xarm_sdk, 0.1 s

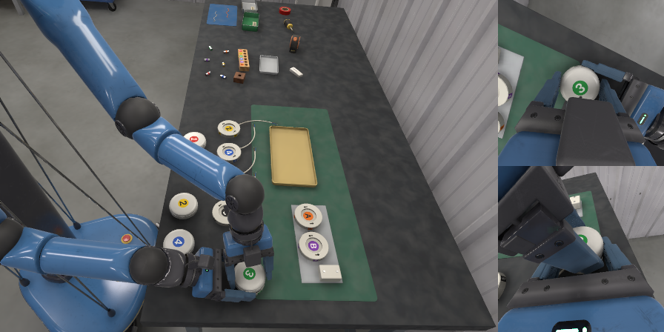R 630 -169 19, 91 19 -37, 21 -98 0, 75. L 635 -173 40, 17 -32 -93, -92 -39 -4, 74. Camera 616 -447 729, -3 65 -76, 99 14 8
right.set_servo_cartesian([629.8, -168.8, 19.2, 179.9, -68.1, 12.0])
right.set_gripper_position(681)
left.set_servo_cartesian([635.0, -172.8, 39.6, -177.8, -21.0, -67.9])
left.set_gripper_position(665)

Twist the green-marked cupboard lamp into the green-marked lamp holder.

right.set_servo_cartesian([630.3, -168.2, 19.8, 179.8, -68.2, 12.1])
right.set_gripper_position(646)
left.set_servo_cartesian([634.8, -173.2, 40.1, -177.9, -21.0, -68.0])
left.set_gripper_position(576)
